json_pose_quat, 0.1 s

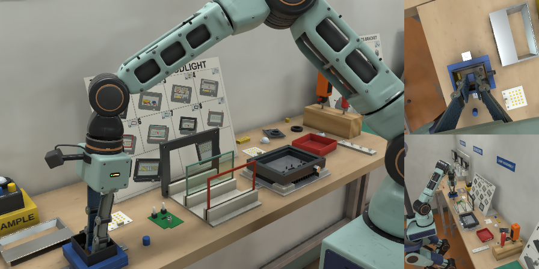R 379 464 37, 0 18 -98, 100 -1 0, 14. Base. Camera -226 703 483, 73 -59 -35, -63 -77 0
{"arm": {"position": [0.379, 0.464, 0.037], "rotation": [0.064, -0.708, -0.700, -0.065], "gripper": 0.014}, "base": [0.000, 0.000, 0.000]}

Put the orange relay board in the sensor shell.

{"arm": {"position": [0.379, 0.464, 0.035], "rotation": [0.064, -0.709, -0.700, -0.060], "gripper": 0.000}}
